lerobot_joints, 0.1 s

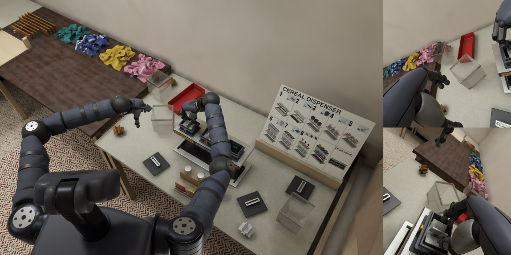R joints 67 18 -42 47 75 -72 -44, 713 -141 238, 0 7 -100, 54 84 6, 23, tips 15 28 124, 24 66 126, 6 66 125, -10 42 64, -21 39 59. L joints 94 25 -95 86 61 -69 66, 651 69 308, 0 1 -100, -100 3 0, 77, tips 15 -1 124, 24 -92 126, 6 -93 126, -10 -40 66, -22 -39 59. Torso joints 735. Base. Camera -195 -320 1337, 61 11 -78, 12 -99 -5
{"right_j1.pos": 66.8, "right_j2.pos": 18.2, "right_j3.pos": -42.0, "right_j4.pos": 46.8, "right_j5.pos": 74.9, "right_j6.pos": -71.8, "right_j7.pos": -43.9, "right_grip.pos": 24, "right_thumb_x.pos": 14.8, "right_thumb_y.pos": 27.8, "right_thumb_z.pos": 124.3, "right_index_x.pos": 24.2, "right_index_y.pos": 66.2, "right_index_z.pos": 125.6, "right_middle_x.pos": 6.2, "right_middle_y.pos": 66.1, "right_middle_z.pos": 125.1, "right_ring_x.pos": -9.9, "right_ring_y.pos": 41.7, "right_ring_z.pos": 64.0, "right_little_x.pos": -21.3, "right_little_y.pos": 38.9, "right_little_z.pos": 58.7, "left_j1.pos": 94.5, "left_j2.pos": 25.1, "left_j3.pos": -95.1, "left_j4.pos": 85.9, "left_j5.pos": 60.6, "left_j6.pos": -69.4, "left_j7.pos": 65.6, "left_grip.pos": 80, "left_thumb_x.pos": 14.9, "left_thumb_y.pos": -1.0, "left_thumb_z.pos": 124.5, "left_index_x.pos": 23.7, "left_index_y.pos": -92.2, "left_index_z.pos": 125.6, "left_middle_x.pos": 6.4, "left_middle_y.pos": -92.9, "left_middle_z.pos": 125.5, "left_ring_x.pos": -9.7, "left_ring_y.pos": -40.1, "left_ring_z.pos": 65.7, "left_little_x.pos": -21.5, "left_little_y.pos": -39.3, "left_little_z.pos": 59.4, "t1.pos": 734.5, "forward.pos": 0.0, "left.pos": 0.0, "turn_left.pos": 0.0}

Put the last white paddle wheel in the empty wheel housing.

{"right_j1.pos": 68.5, "right_j2.pos": 20.7, "right_j3.pos": -43.6, "right_j4.pos": 51.1, "right_j5.pos": 76.4, "right_j6.pos": -74.7, "right_j7.pos": -39.6, "right_grip.pos": 26, "right_thumb_x.pos": 14.9, "right_thumb_y.pos": 27.1, "right_thumb_z.pos": 124.3, "right_index_x.pos": 24.2, "right_index_y.pos": 66.8, "right_index_z.pos": 125.6, "right_middle_x.pos": 6.1, "right_middle_y.pos": 66.8, "right_middle_z.pos": 125.1, "right_ring_x.pos": -9.9, "right_ring_y.pos": 41.6, "right_ring_z.pos": 64.6, "right_little_x.pos": -21.3, "right_little_y.pos": 38.9, "right_little_z.pos": 59.7, "left_j1.pos": 94.5, "left_j2.pos": 25.0, "left_j3.pos": -95.1, "left_j4.pos": 85.9, "left_j5.pos": 60.6, "left_j6.pos": -69.5, "left_j7.pos": 65.6, "left_grip.pos": 80, "left_thumb_x.pos": 14.9, "left_thumb_y.pos": -1.1, "left_thumb_z.pos": 124.5, "left_index_x.pos": 23.8, "left_index_y.pos": -92.0, "left_index_z.pos": 125.6, "left_middle_x.pos": 6.4, "left_middle_y.pos": -92.7, "left_middle_z.pos": 125.5, "left_ring_x.pos": -9.8, "left_ring_y.pos": -40.7, "left_ring_z.pos": 64.9, "left_little_x.pos": -21.3, "left_little_y.pos": -39.2, "left_little_z.pos": 58.8, "t1.pos": 734.3, "forward.pos": 0.0, "left.pos": 0.0, "turn_left.pos": 0.0}
